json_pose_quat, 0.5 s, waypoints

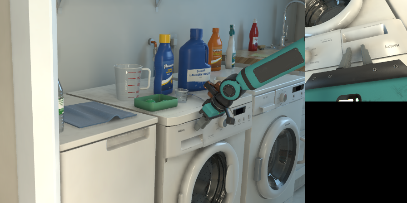R 625 -486 792, 43 -44 -79, 71 70 0, 27. Camera 950 1215 1294, -8 -97 -23, -100 7 3
{"arm": {"position": [0.625, -0.486, 0.792], "rotation": [0.298, 0.365, 0.873, -0.125], "gripper": 0.027}}

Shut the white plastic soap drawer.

{"arm": {"position": [0.594, -0.455, 0.811], "rotation": [0.299, 0.365, 0.873, -0.126], "gripper": 0.072}}
